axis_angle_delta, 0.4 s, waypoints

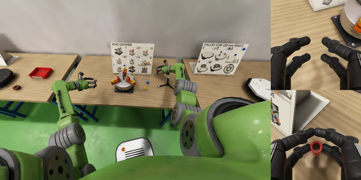R 752 -397 58, 71 32 -62, 41 -91 0, 0, tips 18 -8 143, 18 4 141, -18 17 146, -18 -16 146. L 641 228 142, 61 -46 -64, -60 -80 0, 19, tips 18 18 147, 18 -18 147, -18 -18 147, -18 18 146. Base. Camera 104 -16 730, 55 -11 -83, -21 -98 0

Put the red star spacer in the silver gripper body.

right position: 0.0 0.0 1.9; gripper: 1.8; thumb: 0.0 -0.9 0.3; index: 0.0 1.3 0.5; middle: 0.0 -0.3 0.2; ring: 0.0 0.1 0.1
left position: 0.0 0.0 0.1; gripper: 2.0; index: 0.0 0.0 0.0; middle: 0.0 0.0 0.0; ring: 0.0 0.0 0.0
base: 0.0 0.0 0.0
